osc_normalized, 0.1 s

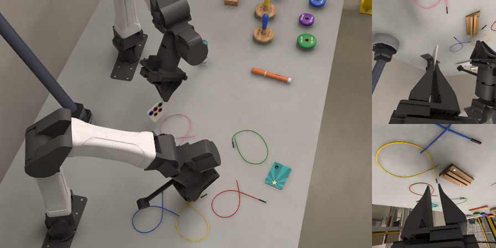R 368 -162 49, 29 30 -91, -72 70 0, 18. L 261 32 181, -26 -51 -82, 78 -61 13, 2. Camera 544 -771 1278, -16 55 -82, 97 23 -4

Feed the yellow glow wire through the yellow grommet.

[0.003, 0.001, -0.011, -0.004, 0.005, 0.012, 0.53, 0.000, 0.000, 0.000, 0.000, 0.000, 0.000, 1.00]
